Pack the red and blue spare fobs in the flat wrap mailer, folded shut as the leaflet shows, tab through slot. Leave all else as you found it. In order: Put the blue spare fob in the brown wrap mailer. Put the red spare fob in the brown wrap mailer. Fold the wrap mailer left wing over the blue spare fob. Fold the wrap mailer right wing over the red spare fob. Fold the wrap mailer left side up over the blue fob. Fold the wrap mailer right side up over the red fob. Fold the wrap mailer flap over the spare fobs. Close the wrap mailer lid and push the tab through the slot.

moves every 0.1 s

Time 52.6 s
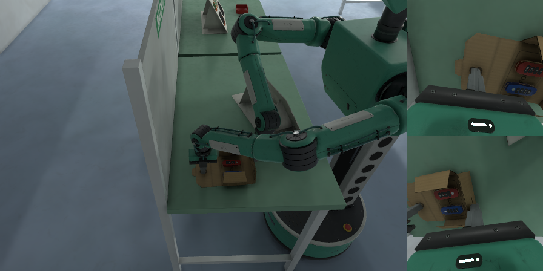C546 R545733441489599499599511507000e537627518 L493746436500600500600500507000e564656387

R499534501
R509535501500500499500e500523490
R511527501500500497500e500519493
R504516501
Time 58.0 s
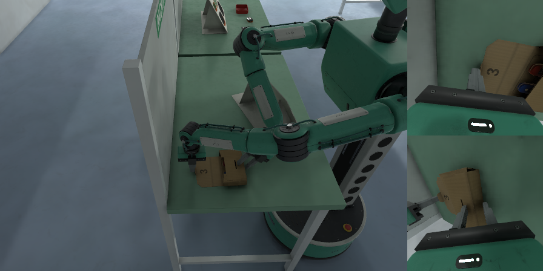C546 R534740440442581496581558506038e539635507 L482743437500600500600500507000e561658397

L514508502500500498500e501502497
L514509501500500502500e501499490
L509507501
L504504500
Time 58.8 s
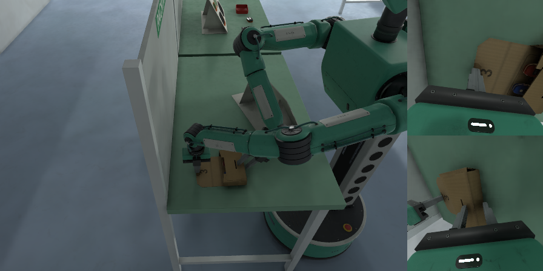C546 R534740440442581496581558506038e539635507 L486744437500600500600500507000e562657393

L488485500499500504500
L485497499499500507500
L491509500
L499515500500500502500
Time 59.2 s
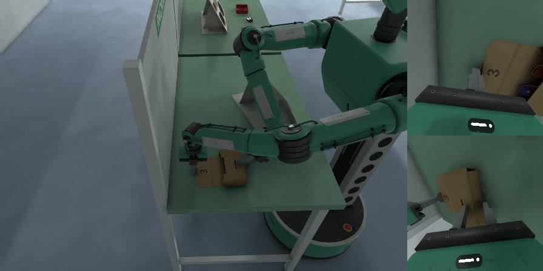C546 R534740440442581496581558506038e539635507 L482745437494600499600506507000e562657394

L505512501500500500500
L507505500500500499500
L506501501
L505500501500500499500
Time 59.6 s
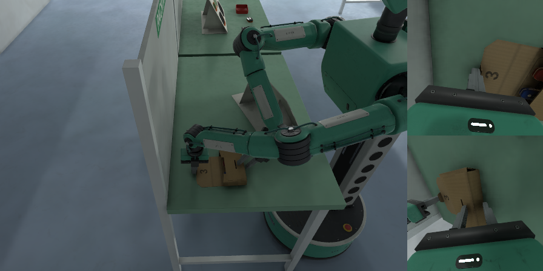C546 R533740440442581496581558506038e539635507 L483747437494600499600506507000e562658394

L505496501500500497500e499497505
L505491501500500495500
L506486502501500493500
L507485502501500492500
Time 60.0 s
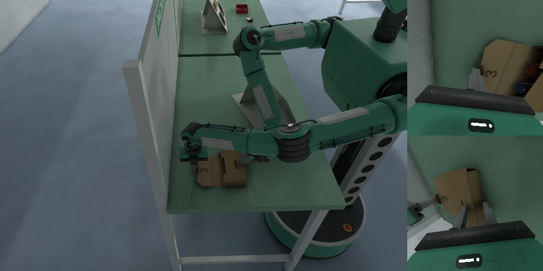C546 R534740440442581496581558506038e539635507 L483743437500600500600500508000e561656395

L508485502501500492500
L509485502500500492500
L511486502500501492500
L512487502501500492500
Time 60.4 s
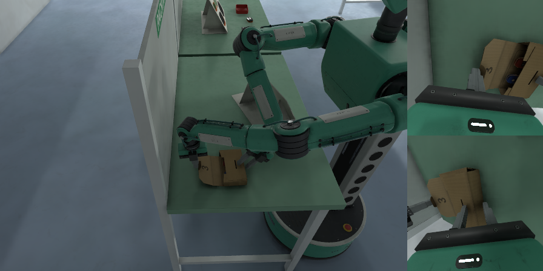C546 R534740440442581496581558506038e539635507 L486736437510599500599490507000e561655397

L515491502501500492500
L516494502501500493500
L512497502
hold
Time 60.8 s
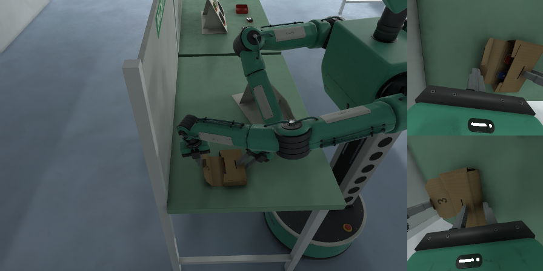C546 R534740440442581496581558506038e539635507 L490734437517599501598483507000e561654396

L503501501
hold
L505501501
L517500502e502496488
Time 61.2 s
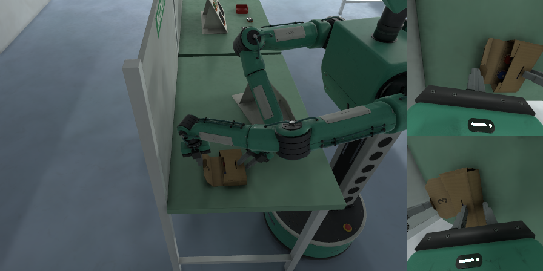C546 R534740440442581496581558506038e539635507 L491733437517599501598483507000e561653395

L531500503e506490475
L541510504
L539521504
L516523501500500502500
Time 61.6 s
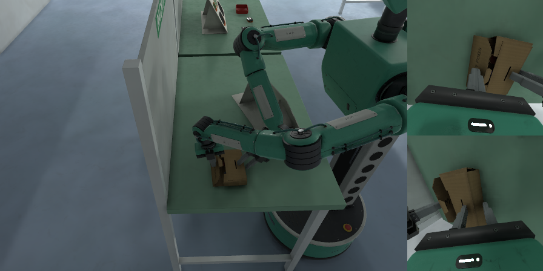C546 R534740440442581496581558506038e539635507 L505738439516599501598484507000e564651384

L492523499499500505500
L482522499499500507500
L486519500499501507500
L498511500
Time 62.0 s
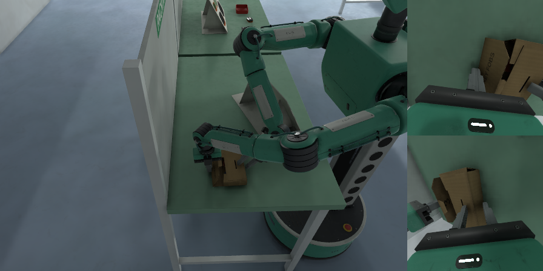C546 R534740440442581496581558506038e539635507 L499746438507600500600493507000e564656386

L507505501500500502500e501499497
L510501501
L509498501
L509492501500500496500
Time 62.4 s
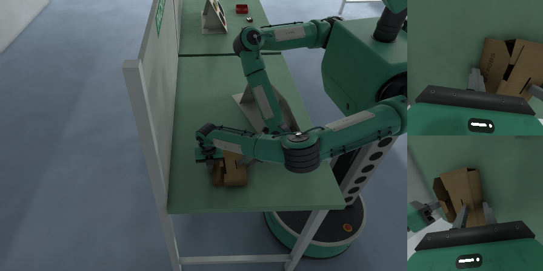C546 R534740440442581496581558506037e539635507 L500745438505600500600495507000e564654384

R498504501 L511486501500500494500
L514485502501500492500
L517487502501501491500
L518491502501501491500
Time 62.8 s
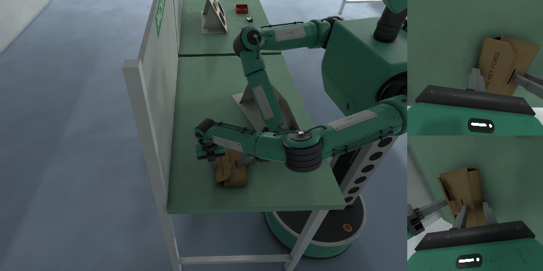C546 R534740440442581496581558506037e539635507 L505739438514599501599486507000e565652383

L517495502500500492500
L512499502500500494500
hold
hold
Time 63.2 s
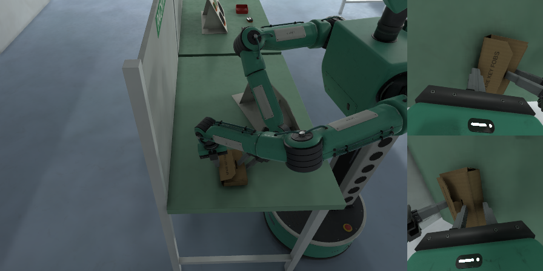C546 R534740440442581496581558506037e539635507 L508737438520598501598480507000e565652383

L503503501
L500503501500500499518
L481504499
L463502498500500498536e488511539
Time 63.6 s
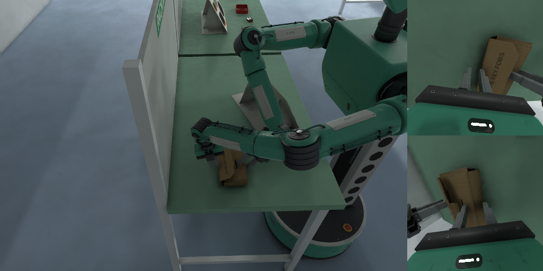C546 R534740440442581496581558506038e539635507 L503738438521598501597479507028e564653385

L464492499500500496500
L477481500501500495520
L494478500501500493500
L507483500501500491507
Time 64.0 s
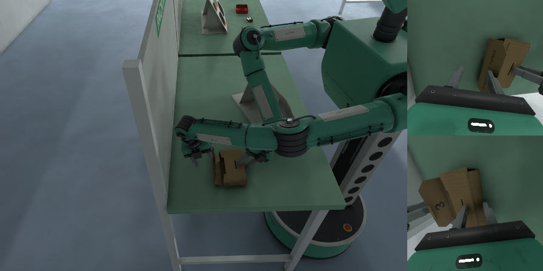C546 R533740440442581496581558506038e539635507 L495732438531595502595469507063e560654398

L519494502501500487500
L526503502501500485500
L527509503500500487500
L524511502500500491500
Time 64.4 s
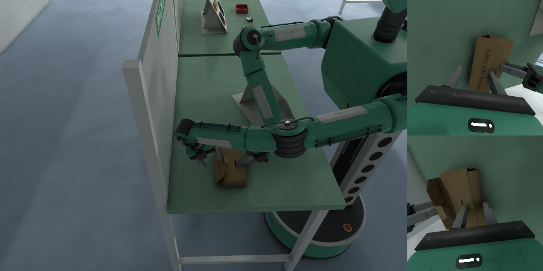C546 R533740440442581496581558506038e539635507 L505734438548588503588452506063e560658401

L526511502e502505487
L528509502500500499489e505499477
L521506501
L510504501
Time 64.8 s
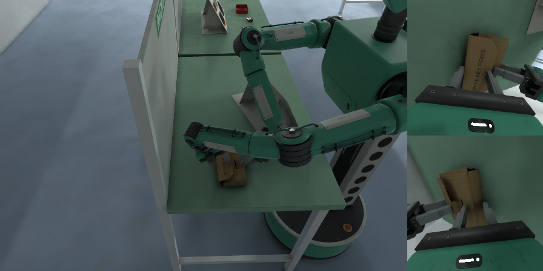C546 R533740440442581496581558506038e539635507 L514737439549587503587451506052e562658393

L499506500
L494508500
L499506500
L507503501
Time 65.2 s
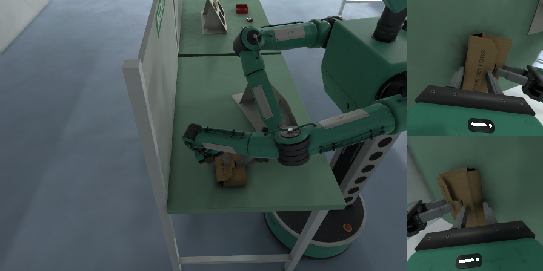C546 R533740440442581496581558506038e539635507 L513739439550586503586450506052e562660395

L510499501
L509498501
L507498501
L507499501
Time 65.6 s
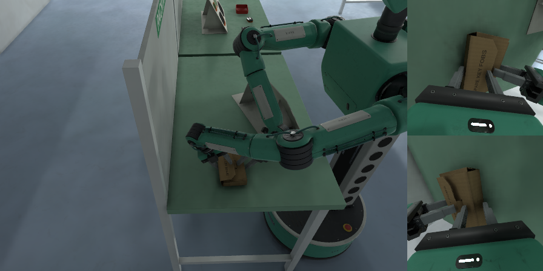C546 R533740440442581496581558506038e539635507 L516738439549587503587450506052e563659391

L506500501
L505500501
hold
hold
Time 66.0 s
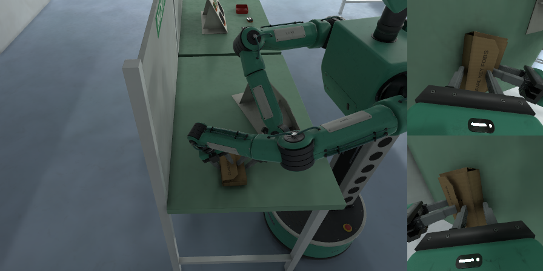C546 R533740440442581496581558506038e539635507 L517738439549587503587451506052e563659389

hold
R501501501500500504500e499510501 L504500500500500502500
R501499501499500510500e499517500 L506499501500500505500e502493490
R501498501499500511500 L507499500499500506500
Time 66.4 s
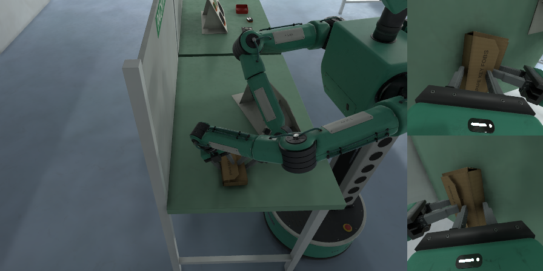C546 R533740440435575495575566505037e539638507 L518738439545589503589455506052e564657386

R500498501499500510500 L505499500499500507500
L504501501499500507500
R500499501 L503502501500500506500
L502504501500500505500
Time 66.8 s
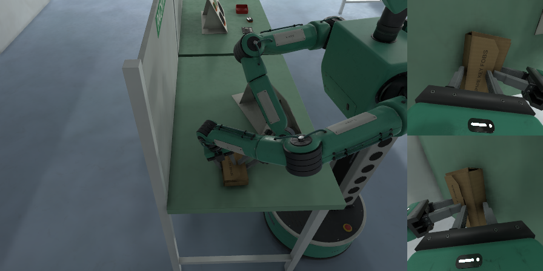C546 R534740440430571495571570505038e540640505 L519739439536593503593464507052e565654382

L502505501500500503500
hold
hold
R501490504501500493500 L497492497500500502500
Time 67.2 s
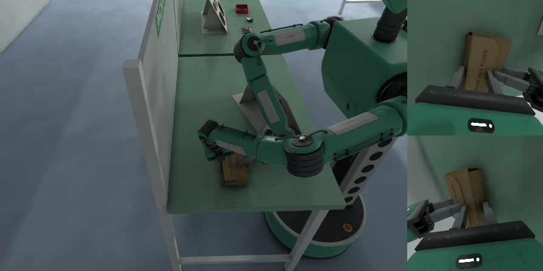C546 R534740440431572495572570505037e540640505 L519739439534594503594465507052e566654381

R502481510502500484500 L494481491499500505500
R497479528502500475500 L497479474499500510500e511479473
R490485545502500468507 L507488458499501514492
R483494551502500465500 L515497449499500516500
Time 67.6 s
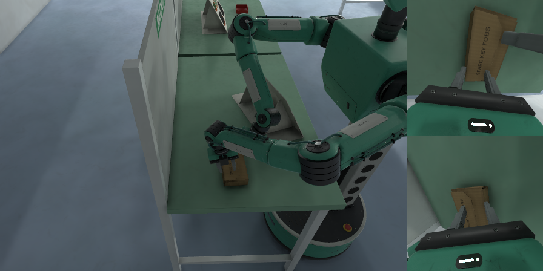C546 R531733454463593498593537507044e534630525 L519733426519598501598481507044e571647369

R479504548502500466500 L519505452499500516500
R478516535501500472500 L519517464499500514500e528498463
R482526519500500480500 L517526482499500510500
R490522501500500488500 L510521500499500505500
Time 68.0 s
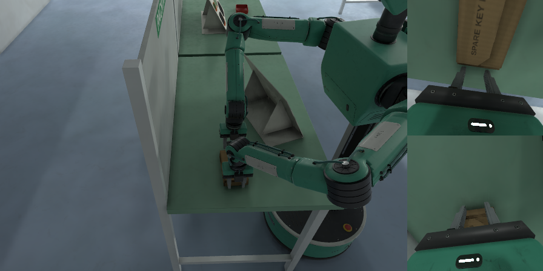C546 R522741466499600500600501507044e533638546 L526741414501600500600499507044e583646352

R497510489 L503509512
R502503489 L501502511
L501500505
hold
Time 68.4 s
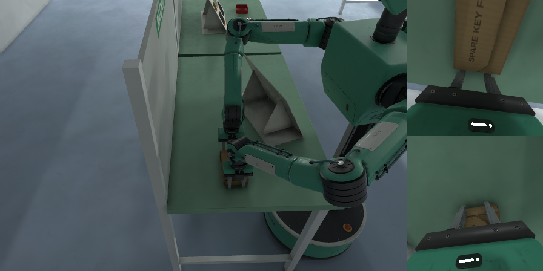C546 R522742463501600500600499507044e532642543 L526742417500600500600500507044e582647354

hold
R500493505 L501494497
R500486511500500501540 L502486491500500500540
R499471520500500501540 L503470481500500501540
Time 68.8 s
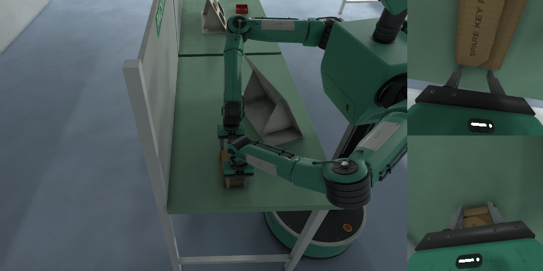C546 R522739466500600500600500507068e533640545 L526738414500600500600500507069e583646352

R499458526500500500528e501489515 L503457476500500501526e518478482
R499450529e506469533 L503451473500500500500e520475483
R499454528e508467530 L503454475e519478485
R499470519 L502471484
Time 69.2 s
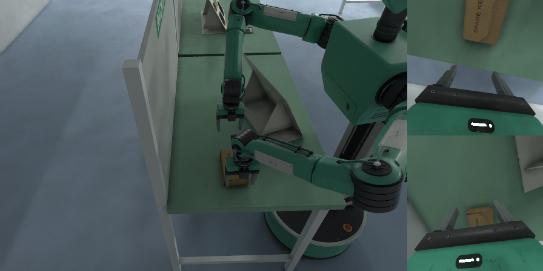C546 R521720477500600499600500507085e535627559 L527719403499600500600501507085e592636344

L501489494
hold
hold
hold
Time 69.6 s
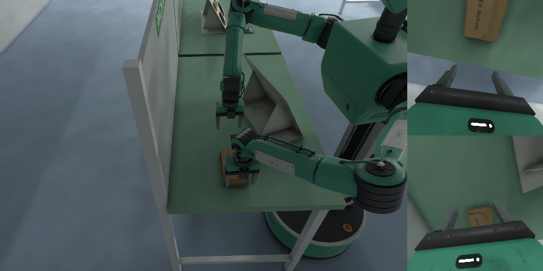C546 R521719477500600500600500507085e536626561 L527719402500600500600500507085e593635343

hold
hold
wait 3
L501499501
L501499502
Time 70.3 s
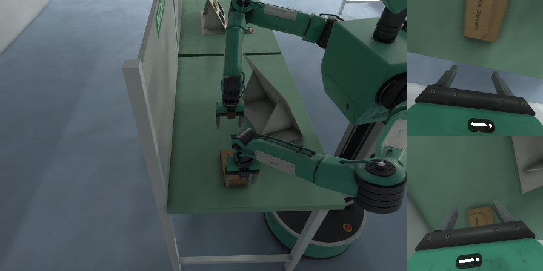C546 R521719477500600500600500507085e536626561 L527718402500600500600500507085e593635343

hold
hold
hold
hold
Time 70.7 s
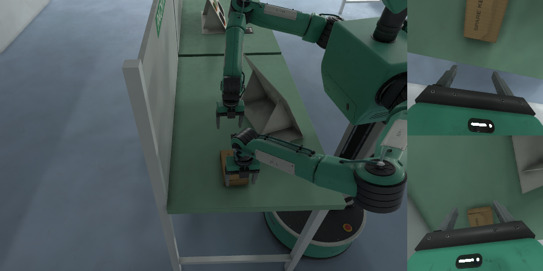C546 R521719477500600500600500507085e536626561 L527718403500600500600500507085e593635343

hold
hold
hold
hold
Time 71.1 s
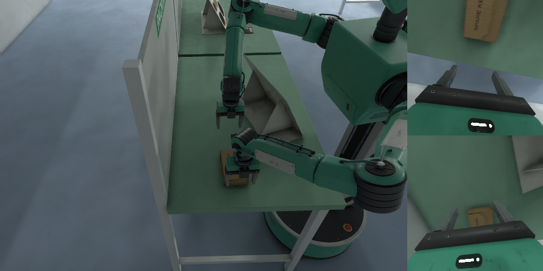C546 R521719477500600500600500507085e536626561 L527719403500600500600500507085e593635343

done
